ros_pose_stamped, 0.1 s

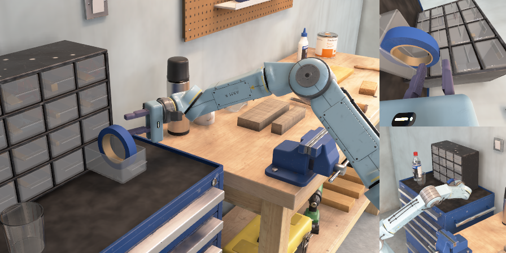R 738 120 141, 35 94 0, 0 0 100, 33. Base. Camera -22 890 606, 54 -73 -41, -80 -60 0
pose: {position: {x: 0.7380, y: 0.1203, z: 0.1409}, orientation: {x: 0.125, y: 0.697, z: 0.694, w: 0.127}}
gripper: {position: 0.0329}
base: {forward: 0.0000, left: 0.0000, turn_left: 0.000}

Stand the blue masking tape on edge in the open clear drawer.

pose: {position: {x: 0.7261, y: 0.0916, z: 0.1578}, orientation: {x: 0.125, y: 0.697, z: 0.695, w: 0.127}}
gripper: {position: 0.0719}
